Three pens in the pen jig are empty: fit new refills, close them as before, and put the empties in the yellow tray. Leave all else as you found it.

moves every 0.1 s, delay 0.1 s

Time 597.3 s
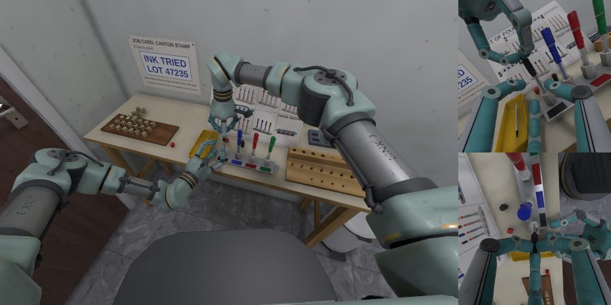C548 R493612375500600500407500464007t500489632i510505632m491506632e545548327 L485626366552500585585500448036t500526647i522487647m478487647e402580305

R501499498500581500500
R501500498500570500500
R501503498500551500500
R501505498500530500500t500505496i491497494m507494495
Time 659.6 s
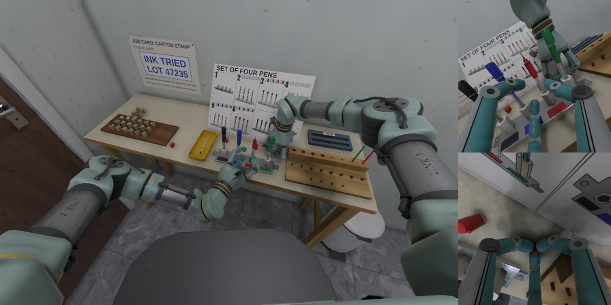C548 R549648384500600500596500470008t500488632i511506632m491506632e581560328 L514628364553500585585500447037t500526646i523487647m477487646e422593316

Rt500497500i503501500m497502500
Ri502501500
Rt500498500
Rm498501500
hold
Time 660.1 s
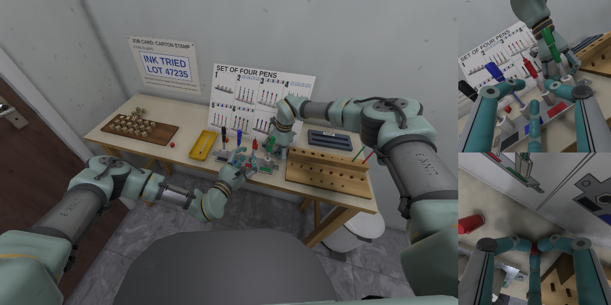C548 R549648384500600500596500470014t500485632i513507632m488508632e581560328 L514628364553500585585500447037t500526646i523487647m477487646e422593316

R499489498i501501500
R499473498t500499501
R500453498500503500500t500501500i498499499m501499499
R500436498500507500500t500503499i495497498m504497498
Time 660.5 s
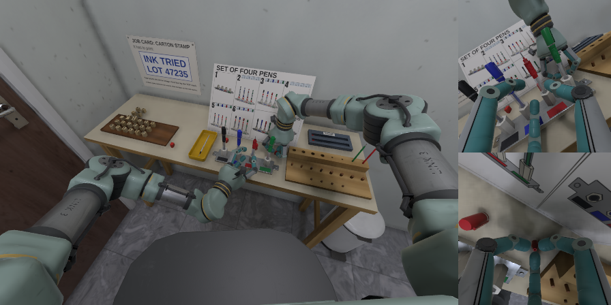C548 R549642384500600500595500470015t500485632i513507632m487508632e583556327 L514628364553500585585500447037t500526646i523487647m477487646e422593316

R498428500500518500500t500501500i499500500m501499500
R496427504500534500500i501501501m499500501
R487435508500548500500
R473446511499556500500
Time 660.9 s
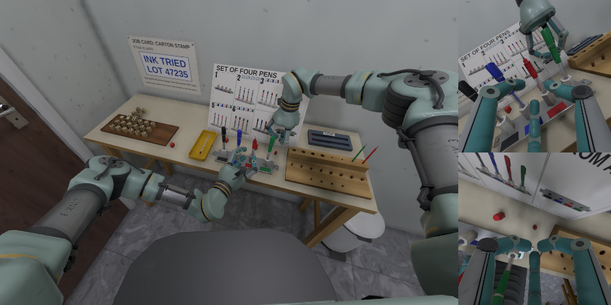C548 R548621386500600501583501444012t500486632i512507632m488507632e584543327 L514628364553500585585500447037t500526646i523487647m477487646e422593316

R459458505499559500500m500500501
R449466492500560500500
R447473476500560500500
R450478463500559500500
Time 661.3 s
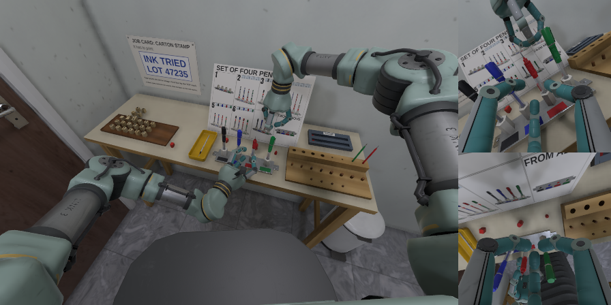C548 R534609385500600500533500406013t500486632i513507632m488507633e576537329 L514628364553500585585500447037t500526646i523487647m477487646e422593316

R459489459500555500500
R469504464500548500500
R480518474500536500500
R488525485500522500500
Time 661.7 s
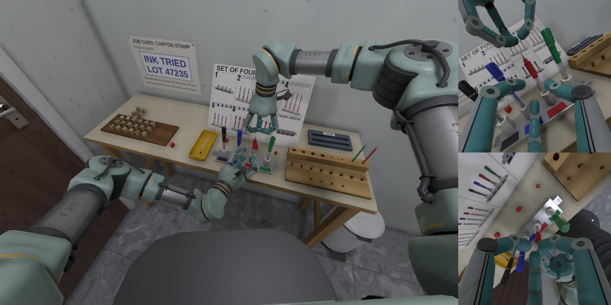C548 R523609374500600501480501402013t500486632i513507632m488507633e576537329 L514628364553500585585500447037t500526646i523487647m477487646e422593316

R495522493
R498514497
Rt500505500i496498500m505497499
Rm505497499
